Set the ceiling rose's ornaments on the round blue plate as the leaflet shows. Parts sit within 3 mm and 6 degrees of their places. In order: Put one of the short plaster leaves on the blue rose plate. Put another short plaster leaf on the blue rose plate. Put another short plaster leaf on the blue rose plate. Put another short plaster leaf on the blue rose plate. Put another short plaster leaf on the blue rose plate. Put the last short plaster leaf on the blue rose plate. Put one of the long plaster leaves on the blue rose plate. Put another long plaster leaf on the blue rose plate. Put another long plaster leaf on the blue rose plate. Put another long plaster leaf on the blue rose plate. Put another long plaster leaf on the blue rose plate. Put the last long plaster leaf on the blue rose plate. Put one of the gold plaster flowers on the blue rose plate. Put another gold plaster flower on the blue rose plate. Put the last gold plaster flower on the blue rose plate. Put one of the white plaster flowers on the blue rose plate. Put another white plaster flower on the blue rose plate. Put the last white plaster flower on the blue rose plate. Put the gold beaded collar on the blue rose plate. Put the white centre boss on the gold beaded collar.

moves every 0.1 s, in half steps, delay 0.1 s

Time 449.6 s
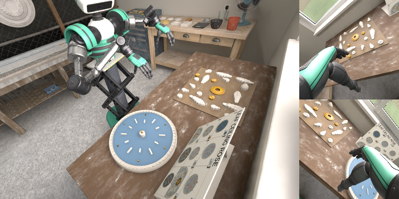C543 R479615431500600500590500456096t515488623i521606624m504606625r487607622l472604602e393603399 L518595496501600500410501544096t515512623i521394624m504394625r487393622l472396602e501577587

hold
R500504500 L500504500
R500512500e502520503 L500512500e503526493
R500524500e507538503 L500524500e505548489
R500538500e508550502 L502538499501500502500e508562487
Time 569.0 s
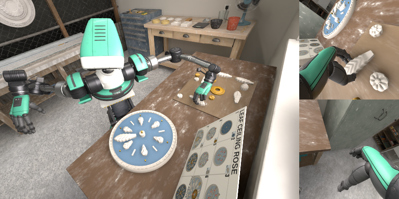C543 R354617350499600503512503401096t515488623i521606624m504607626r488607621l472604602e303618423 L570664414509599488582500558038t515480624i524426625m506427625r490460559l479461554e539619497

L499466498
L488446489500504500500
L473434477500508500500
L450442459502514499500r500499499l500499499
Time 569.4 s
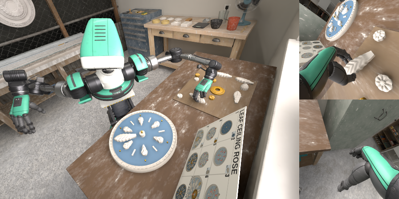C543 R354617350499600503512503401096t515488623i521606624m504607626r488607621l472604602e303618423 L568656413508599488583500556038t515480624i524426626m506427625r490459557l479460552e539619497

L430462443502518499500
L419482434500520500500
L419494434498522501500r499499499l500499500
L419500434498524501500
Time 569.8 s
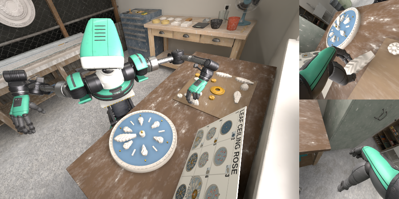C543 R354617350499600503512503401096t515488623i521606624m504607626r488607621l472604602e303618423 L551649399507599487591499542038t515480624i524426626m506427625r490458556l478458551e543620487

L418500432500522500500
L417498433500522500500e513502433
L417498433499522503500e510500428
L417498433498522501500e506502423
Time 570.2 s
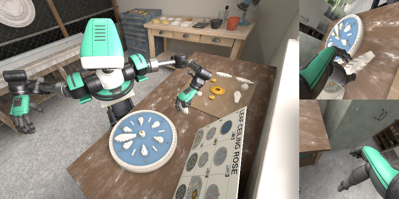C543 R354617350499600503512503401096t515488623i521606624m504607626r488607621l472604602e303618423 L535649386505599487596499528038t515480624i524426626m506427625r489457556l478458551e546621476

L417500433500522500500e502506421
L418500432500522500500e497504417
L418498432498522501500
L418498432498522501500
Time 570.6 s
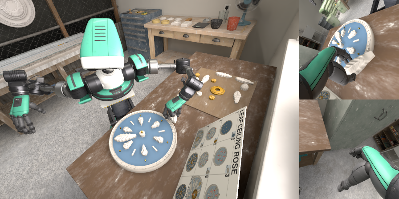C543 R354617350499600503512503401096t515488623i521606624m504607626r488607621l472604602e303618423 L518649371503599486599499512038t515480624i524426626m506427625r489457556l478458551e546622459

L419498434498522501500
L418500435500522500500
L417500433500522500500e462492408
L417500433497522499500e455488408
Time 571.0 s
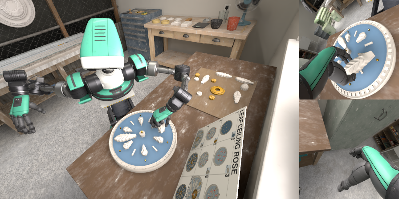C543 R354617350499600503512503401096t515488623i521606624m504607626r488607621l472604602e303618423 L500649357500599487600499495038t515480624i524426626m506427625r489457556l478458551e541623438

L418498435497524499500e447492410
L418498435498522501500e438492412
L418498432498522501500e428490414
L419500434497522499500e418488420
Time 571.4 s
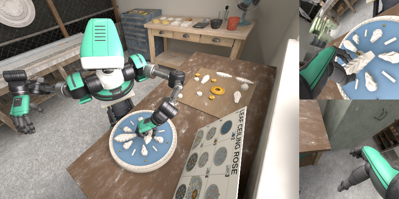C543 R354617350499600503512503401096t515488623i521606624m504607626r488607621l472604602e303618423 L480649340497599486597499476038t515480624i524426626m506427625r489457556l478458551e526620414

L423506439497520499500e413490424
L438512450499516498500e422492444
L454522464500512500500
L473522477498508501500
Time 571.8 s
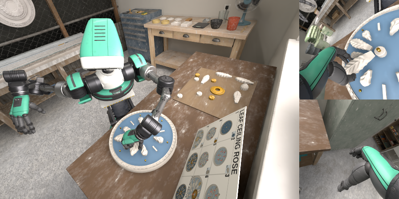C543 R354617350499600503512503401096t515488623i521606624m504607626r488607621l472604602e303618423 L466652329496599487593499464038t515480624i524426626m506427625r489457556l478458551e509619401

L487524487
L497514495497502499500
hold
hold
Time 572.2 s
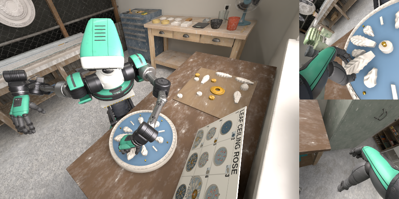C543 R354617350499600503512503401096t515488623i521606624m504607626r488607621l472604602e303618423 L464655327496599486592498462038t515480624i524426626m506427625r489457556l478458551e506620400

hold
hold
L498510501
L499522503
L501524502
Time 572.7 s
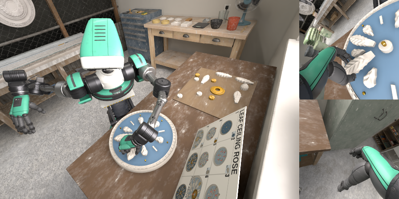C543 R354617350499600503512503401096t515488623i521606624m504607626r488607621l472604602e303618423 L464657327496599486592498462038t515480624i524426626m506427625r489457556l478458551e506621400

L500518500
L498514501
L498510501500502500500
hold
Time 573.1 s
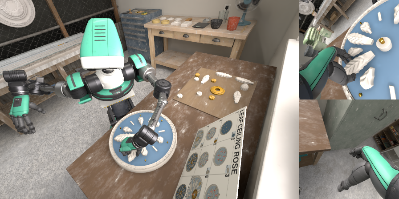C543 R354617350499600503512503401096t515488623i521606624m504607626r488607621l472604602e303618423 L464661327496599486592498462038t515480624i524426625m506427625r489457556l478458551e507623400

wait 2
Lt501486497i500508498m500506498
L503500501t500501500i500501500m500501500
Li500499500m500499500
Lt500501500i499498500m500498500
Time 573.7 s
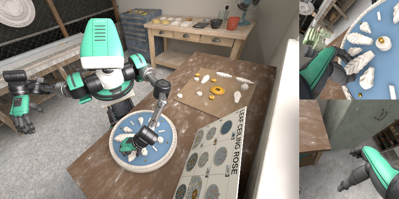C543 R354617350499600503512503401096t515488623i521606624m504607626r488607621l472604602e303618423 L464661327496599486592499461040t515481624i524425625m506427625r489457556l478458551e507623400

Lt500501500i500498500m500498500
Lt500502500i500497500m500497500
hold
L500496500t500502500i500499500m500499500r500501502l500501501
L500482500t500501500i500501500r501503503l501502505
L503464501500498500500t500503500i500499500m500497500r500502506l500501503
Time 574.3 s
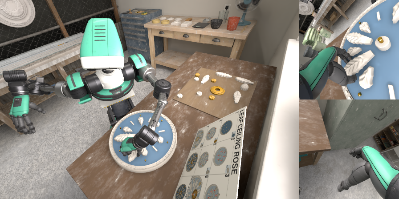C543 R354617350499600503512503401096t515488623i521606624m504607626r488607621l472604602e303618423 L465661327496599486592498461047t514484624i524421626m506423625r490458557l478459552e507623400

L519452511500490500500i500498500r500501504l501501505e526476514
L540448524502480499500l501501504
L560460535502470499500r500500502
L570478540503464501500r500500502l500501502
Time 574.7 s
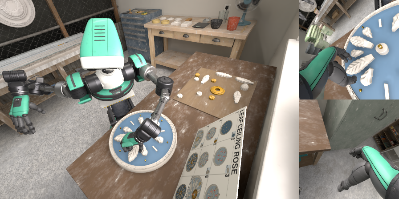C543 R354617350500600503512503401096t515488623i521606624m504607626r488607621l472604602e303618423 L469652329497599486595498468052t514486624i524420625m506420625r490460562l478460557e512619403

L574494542503462501500r500500502
L574498542503462501500r500500502e571504570
L574498542503462501500r500500502e564498573
L574498542503462501500e555500574
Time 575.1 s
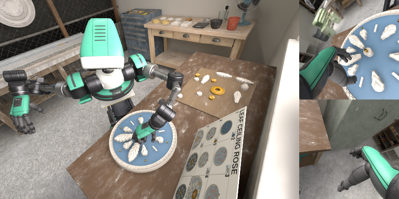C543 R354617350499600503512503401096t515488623i521606624m504607626r488607621l472604602e303618423 L486649339501599487600499499052t514487624i524420625m506420625r490460565l478461559e532620421

L574500542503464501500e547502574
L574500542503464501500
L573500540503462501500
L573498540503462501500
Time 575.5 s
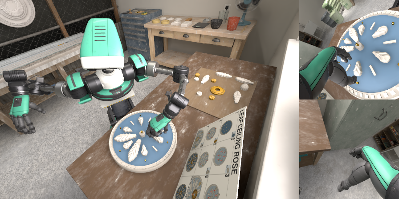C543 R354617350499600503512503401096t515488623i521606624m504607626r488607621l472604602e303618423 L500649348504599489597499523052t514487624i524420625m506420625r490460565l478461559e539621433

L574500542503462501500
L574500542503462501500e520494573
L574498542502464499500
L574498542502464499500
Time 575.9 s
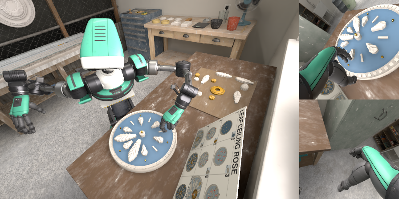C543 R354617350499600503512503401096t515488623i521606624m504607626r488607621l472604602e303618423 L516649357506600492586499550052t514487624i524420625m506420625r490460565l478461559e545621450

L573500540501462502500
L574500542501462502500
L576500541503462501500
L574498542503462501500
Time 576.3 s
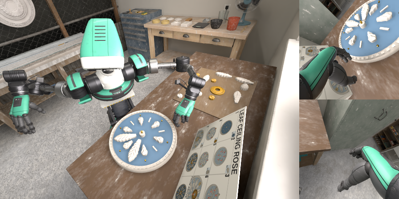C543 R354617350499600503512503401096t515488623i521606624m504607626r488607621l472604602e303618423 L532649366507600494569499572052t514487624i524420625m506420625r490460565l478461559e547621464

L574498542501462502500
L574500542501464502500
L576500541501464502500
L573500540500462500500
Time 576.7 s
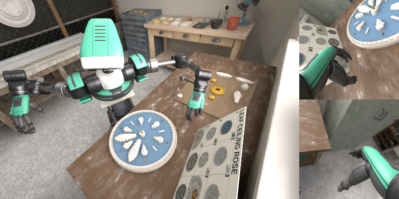C543 R354617350499600503512503401096t515488623i521606624m504607626r488607621l472604602e303618423 L550649376506600498543499590052t514487624i524420625m506420625r490460565l478461559e545621478

L573498540500462500500
L574498542501462502500
L574500542501462502500
L574500542500462500500
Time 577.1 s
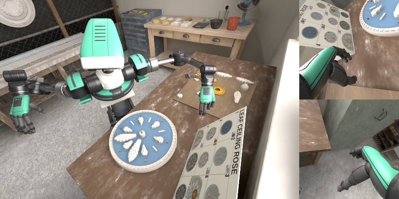C543 R354617350499600503512503401096t515488623i521606624m504607626r488607621l472604602e303618423 L566649385505600499516500599052t514487624i524420625m506420625r490460565l478461559e544620486

L574500542502462499500
L574498542501462502500
L574498542501462502500
L576500541500462500500
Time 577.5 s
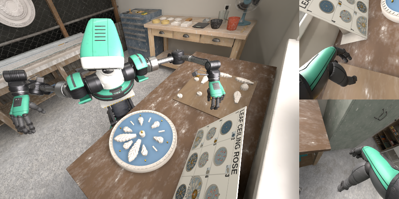C543 R354617350499600503512503401096t515488623i521606624m504607626r488607621l472604602e303618423 L582649394503600501487499599052t514487624i524420625m506420625r490460565l478461559e542620490

L574500542500462500500
L574500542500464500500
L574500542500464500500
L574500542500462500500
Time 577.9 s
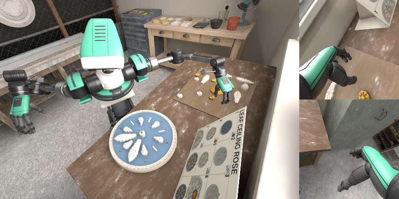C543 R354617350499600503512503401096t515488623i521606624m504607626r488607621l472604602e303618423 L598649403502600502461499592052t514487624i524420625m506420625r490460565l478461559e542620491

L574498542500462500500
L573498540500462500500
L573500540499462498500
L574502542499462498500
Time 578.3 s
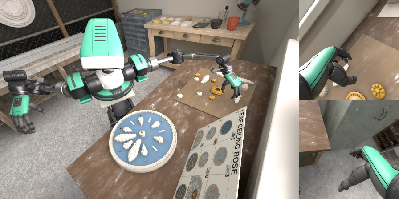C543 R354617350499600503512503401096t515488623i521606624m504607626r488607621l472604602e303618423 L614649412500600501436499577052t514487624i524420625m506420625r490460565l478461559e543620489

L574504542500462500500e508496480
L570508540500464500500e508492476
L561516534499468498500
L549530527499474498500
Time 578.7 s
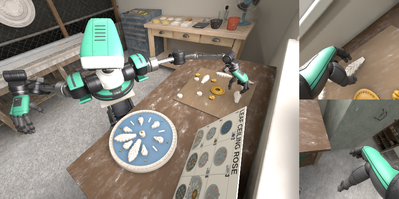C543 R354617350499600502512502401096t515488623i521606624m504607626r488607621l472604602e303618423 L628650420499600500420499559052t514487624i524420625m506420625r490460566l478461559e544619485

L530534516499484498500
L514528507
L504516502502498499500
hold
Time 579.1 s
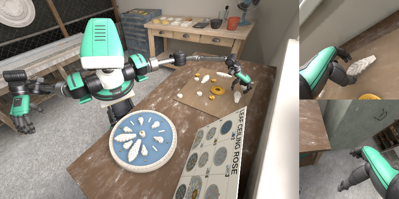C543 R354617350499600503512503401096t515488623i521606624m504607626r488607621l472604602e303618423 L635657425499600500412500548052t514487624i524420625m506420625r490460566l478461559e544620482

hold
hold
L502510499
L503522498499500498500
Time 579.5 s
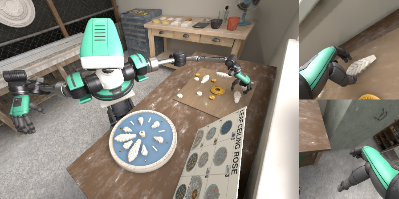C543 R354617350499600503512503401096t515488623i521606624m504607626r488607621l472604602e303618423 L635657424500600500412500548052t514487624i524420625m506420625r490460566l478461559e545620482

L503528498
L502526499
L500520500
L500514500
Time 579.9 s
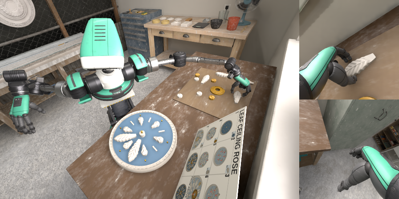C543 R354617350499600503512503401096t515488623i521606624m504607626r488607621l472604602e303618423 L636663424500600500412500548052t514487624i524420625m506420625r490460566l478461559e544621482

hold
hold
Lt501497500i500503500m500503500
Lt501491500i500508500m500508500
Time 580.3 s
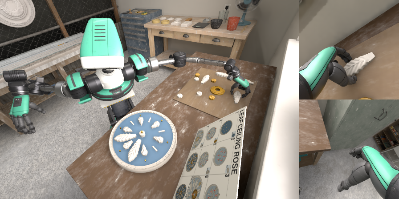C543 R354617350499600503512503401096t515488623i521606624m504607626r488607621l472604602e303618423 L636664424500600500412501548052t514487624i524420625m506420625r490460566l478461559e544622482

Lt500495500i500505500m500505500
Lt500492499i500504499m500503499
Lt501483497i499508499m500506498r500499498l501499498
Lt502473493i499513498m500511497r500500497l501499497
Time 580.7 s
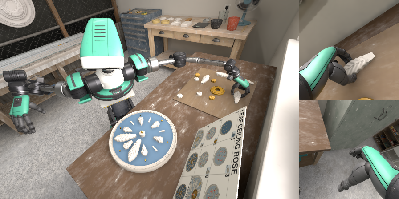C543 R354617350499600503512503401096t515488623i521606624m504607626r488607621l472604602e303618423 L636664424500600500412501548042t515482624i524424625m506425625r490460566l478461559e544622482

Li498514498m500512497r500500497
Lt503472492i498517496m499514496r500500497l501500498
Lr500500497l501499498
Ll500500498
